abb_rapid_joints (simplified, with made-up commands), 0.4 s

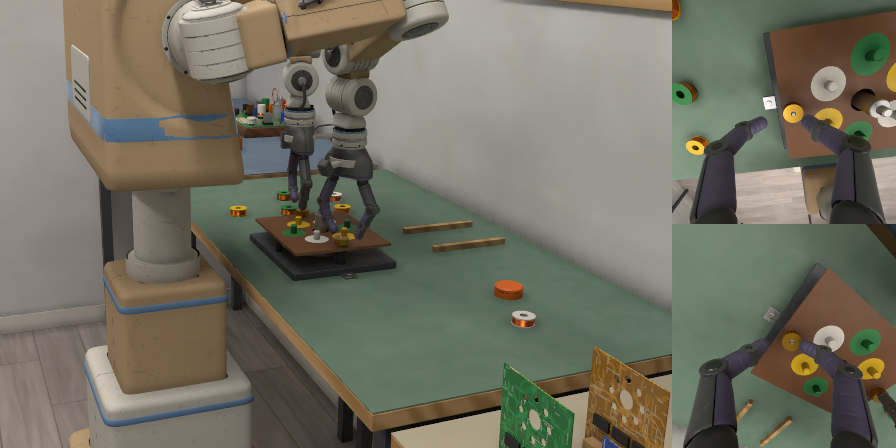R joints 104 5 -116 111 -62 3 72, 306 -99 81, 0 0 -100, -53 85 0, 35, tips 0 -26 146, 0 26 146. L joints 107 6 -120 116 -57 3 -79, 298 112 80, 0 -1 -100, -10 -99 1, 39, tips 0 29 146, 0 -27 146. Torso joints 561. Base. Camera -310 -1436 543, 39 87 -30, 92 -40 3
T_ROB_R: MoveAbsJ [103.6,4.7,-116.0,111.5,-62.1,3.2,72.3], v10, fine, tool0;
T_ROB_R: g_MoveTo 35.3;
T_ROB_R: Set_thumb [0.0,-26.1,145.6];
T_ROB_R: Set_index [0.0,25.8,146.4];
T_ROB_L: MoveAbsJ [106.7,5.6,-120.4,115.8,-57.2,2.5,-79.2], v10, fine, tool0;
T_ROB_L: g_MoveTo 39.4;
T_ROB_L: Set_thumb [0.0,28.7,145.7];
T_ROB_L: Set_index [0.0,-27.3,146.4];
Set_torso [561.1];
Set_base [0.0,0.0,0.0];

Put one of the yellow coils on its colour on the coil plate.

T_ROB_R: MoveAbsJ [107.9,15.1,-121.6,111.9,-58.8,6.0,47.1], v200, fine, tool0;
T_ROB_R: g_MoveTo 46.3;
T_ROB_R: Set_thumb [0.0,-31.3,145.9];
T_ROB_R: Set_index [0.0,31.4,146.9];
T_ROB_L: MoveAbsJ [108.9,22.3,-125.6,126.3,-55.2,2.9,-76.5], v300, fine, tool0;
T_ROB_L: g_MoveTo 46.5;
T_ROB_L: Set_thumb [0.0,31.8,145.6];
T_ROB_L: Set_index [0.0,-31.5,146.3];
Set_torso [558.0];
Set_base [-0.1,0.2,0.0];
